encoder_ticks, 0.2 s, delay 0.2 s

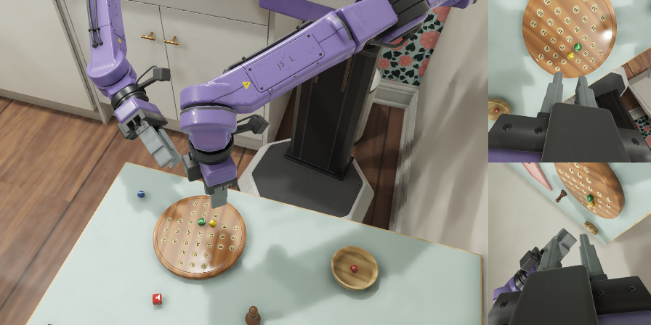R joints 107 46 48 92 33 -30 17, 612 -100 124, 38 85 -36, -63 -4 -77, 30. L joints 107 -10 40 37 -8 -92 20, 635 14 117, 0 0 -100, -63 -78 0, 22. Torso joints 749. Camera 1007 275 778, -55 -30 -78, -48 88 0
3260,2570,2598,3094,2418,1706,2241,30,3271,1934,2503,2470,1952,1002,2280,22,749

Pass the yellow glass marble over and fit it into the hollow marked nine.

done
